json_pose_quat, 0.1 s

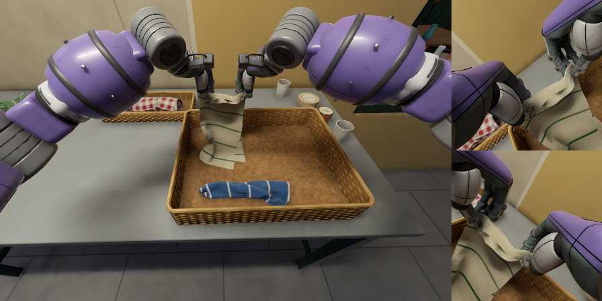R 631 -49 187, 9 12 -99, 96 26 12, 0, tips 15 43 122, 21 58 125, 4 59 125, -12 53 122. L 629 53 188, 10 -12 -99, -97 21 -12, 1, tips 16 -40 123, 21 -56 124, 4 -56 125, -12 -53 122. Base. Head 0 49. Camera 178 0 464, 66 0 -75, 0 -100 0
{"right": {"position": [0.631, -0.049, 0.187], "rotation": [0.000, -0.605, -0.793, -0.075], "gripper": 0.000, "thumb": [0.015, 0.043, 0.122], "index": [0.021, 0.058, 0.125], "middle": [0.004, 0.059, 0.125], "ring": [-0.012, 0.053, 0.122]}, "left": {"position": [0.629, 0.053, 0.188], "rotation": [0.001, -0.622, 0.779, -0.076], "gripper": 0.001, "thumb": [0.016, -0.040, 0.123], "index": [0.021, -0.056, 0.124], "middle": [0.004, -0.056, 0.125], "ring": [-0.012, -0.053, 0.122]}, "base": [0.000, 0.000, 0.000], "head": [0.001, 0.850]}

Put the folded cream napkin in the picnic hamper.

{"right": {"position": [0.641, -0.048, 0.177], "rotation": [0.004, -0.605, -0.793, -0.073], "thumb": [0.017, 0.053, 0.119], "index": [0.020, 0.049, 0.122], "middle": [0.004, 0.055, 0.123]}, "left": {"position": [0.639, 0.053, 0.178], "rotation": [-0.002, -0.622, 0.779, -0.073], "gripper": 0.000, "thumb": [0.016, -0.042, 0.122], "index": [0.021, -0.054, 0.124], "middle": [0.004, -0.055, 0.125], "ring": [-0.012, -0.052, 0.122]}}
